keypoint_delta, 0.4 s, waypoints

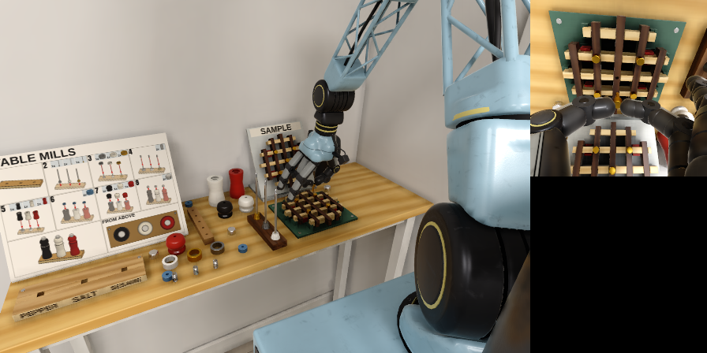R 142 440 835, -11 99 13, -89 -4 -45, 5, tips 0 -16 158, 30 96 176, 0 12 160, -30 95 176. Base. Camera 547, 0 44 90, 100 1 0

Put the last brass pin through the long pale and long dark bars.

R499534499499500500507500506t500505498i500500500m500493496r500500500
